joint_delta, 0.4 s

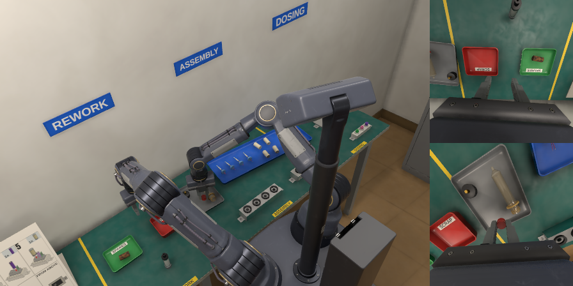R joints -10 63 36 83 -55 67 -85, 475 59 876, 0 0 -100, -47 -88 0, 19. L joints 6 32 -1 84 -22 64 0, 520 301 964, 0 0 -100, 6 100 0, 44. Torso joints 512. Base. Camera -320 489 1985, 62 -41 -67, -62 -78 -10

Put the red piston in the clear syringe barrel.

R562378566526555592321494 L449522502525496480571497 B500500500
